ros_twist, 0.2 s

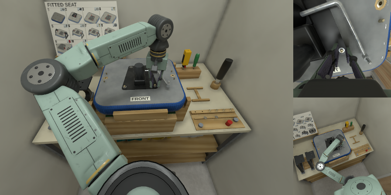R 684 -79 948, 1 1 -100, -28 -96 -1, 20. Base. Head -4 47. Camera 236 -5 1328, 68 -5 -73, -7 -100 0

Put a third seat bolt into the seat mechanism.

twist: {linear: {x: 0.001, y: 0.001, z: 0.034}, angular: {x: 0.00, y: 0.00, z: 0.00}}
gripper: {position: 0.020}
cmd_vel: {linear: {x: 0.000, y: 0.000}, angular: {z: 0.00}}
head: {pan: 0.00, tilt: 0.00}
